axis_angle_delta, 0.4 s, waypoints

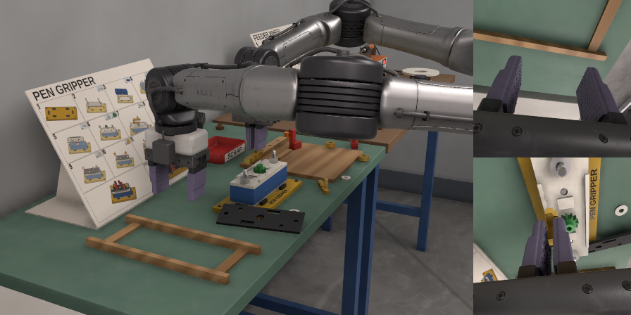R 557 -142 120, 0 0 -100, -95 32 0, 7. L 644 188 138, 0 0 -100, -95 31 0, 62. Base. Camera 379 1118 518, 16 -93 -32, -99 -17 0

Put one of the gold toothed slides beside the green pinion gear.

right position: 0.3 0.0 -1.5; rotation: 0.01 0.00 1.00 0.5; gripper: 0.0
left position: 0.0 0.0 0.0; rotation: 0.98 0.17 -0.08 0.1
base: 0.0 0.0 0.0
